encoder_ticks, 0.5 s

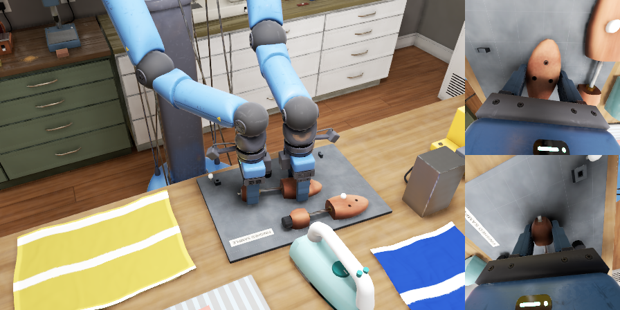R joints -19 19 76 0 -95 -52, 527 -64 25, 0 0 -100, -94 33 0, 38. L joints -20 27 64 -3 -91 -90, 569 50 26, 2 5 -100, 94 -34 0, 63. Torso joints 681. Base. Camera 1121 -422 733, -68 36 -64, 49 87 -3
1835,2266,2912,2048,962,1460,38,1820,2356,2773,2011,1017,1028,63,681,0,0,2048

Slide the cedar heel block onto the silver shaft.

1834,2265,2914,2047,962,1460,56,1820,2356,2772,2010,1017,1029,94,681,0,0,2048
